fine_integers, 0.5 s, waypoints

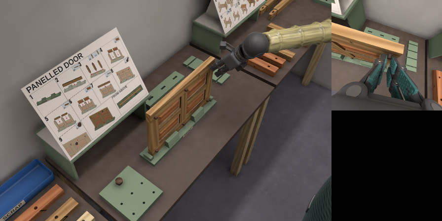R 723 -317 251, 57 -3 -82, -6 -100 0, 12. Camera 285 661 1187, 38 -54 -75, -81 -58 0
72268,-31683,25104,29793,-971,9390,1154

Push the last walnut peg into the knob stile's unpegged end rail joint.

72296,-31619,25145,29789,-967,9404,4371
